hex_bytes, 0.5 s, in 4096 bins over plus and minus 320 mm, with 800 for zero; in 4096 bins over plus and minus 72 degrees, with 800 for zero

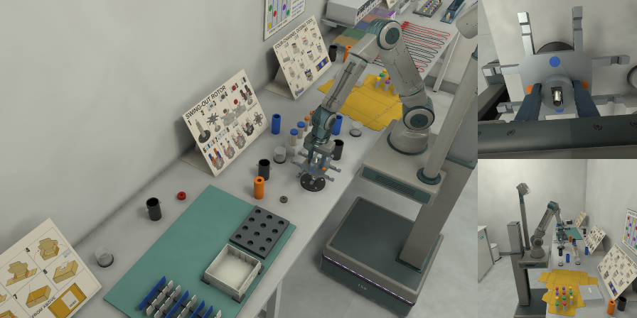R 297 1167 1204, -1 100 0, -82 -1 58, 41. Base. Camera 2083, -1 69 72, 100 1 0

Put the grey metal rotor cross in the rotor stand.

8028008158007FB7FC83F800800800
